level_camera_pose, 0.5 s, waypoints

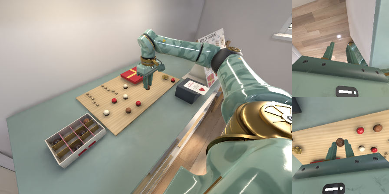R 10 346 485, -1 100 1, -63 0 -77, 25. L -519 351 -19, 0 100 0, 94 -1 34, 38. Base. Head -46 42. Camera 1240, 0 67 75, 100 0 0
R502586371499600501437500423025 L370588245500600500594499534038 B500500500 E500500

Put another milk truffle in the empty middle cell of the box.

R466587338499600500437500422021 E501500
